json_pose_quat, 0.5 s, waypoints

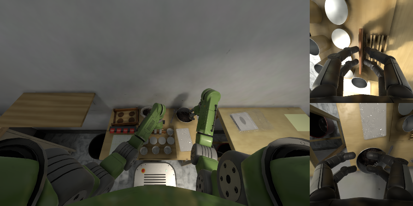R 457 -307 159, -1 0 -100, 8 100 0, 22, tips 18 -19 131, 18 19 131, -18 19 131, -18 -19 131. L 395 -24 51, -19 1 -98, 98 -2 -19, 12, tips 18 14 147, 18 -14 147, -18 -14 146, -18 14 146. Base. Head 0 55. Camera 105 -1 855, 57 0 -82, 0 -100 0
{"right": {"position": [0.457, -0.307, 0.159], "rotation": [0.003, -0.042, -0.999, -0.002], "gripper": 0.022, "thumb": [0.018, -0.019, 0.131], "index": [0.018, 0.019, 0.131], "middle": [-0.018, 0.019, 0.131], "ring": [-0.018, -0.019, 0.131]}, "left": {"position": [0.395, -0.024, 0.051], "rotation": [0.069, -0.710, -0.697, 0.065], "gripper": 0.012, "thumb": [0.018, 0.014, 0.147], "index": [0.018, -0.014, 0.147], "middle": [-0.018, -0.014, 0.146], "ring": [-0.018, 0.014, 0.146]}, "base": [0.000, 0.000, 0.000], "head": [-0.002, 0.959]}

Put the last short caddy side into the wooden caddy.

{"right": {"gripper": 0.023, "index": [0.018, 0.020, 0.131], "middle": [-0.018, 0.020, 0.131], "ring": [-0.018, -0.020, 0.131]}, "left": {"position": [0.395, -0.023, 0.047], "rotation": [0.069, -0.710, -0.698, 0.066], "gripper": 0.003, "thumb": [0.018, 0.009, 0.147], "index": [0.018, -0.009, 0.147], "middle": [-0.018, -0.010, 0.146], "ring": [-0.018, 0.009, 0.147]}}
